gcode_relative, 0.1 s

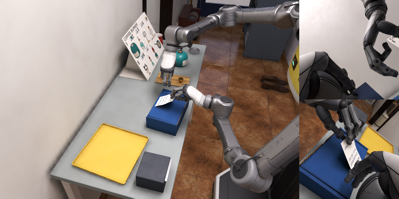R 627 -163 138, -2 -14 -99, 13 98 -14, 58, tips 13 14 134, 26 88 136, 7 88 135, -11 43 72. L 580 -24 140, 81 -11 -57, -57 7 -82, 0, tips 18 -45 133, 25 -57 135, 7 -57 134, -11 -47 60. Base. Camera 480 854 875, 19 -74 -65, -97 -24 0

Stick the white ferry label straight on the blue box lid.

T1 G91 G1 X0.0 Y0.0 Z0.0 A0.0 B0.0 C0.0 S57.5
T2 G91 G1 X-3.8 Y0.2 Z-6.1
T2 M100 (thumb) -1.0 0.0 0.0
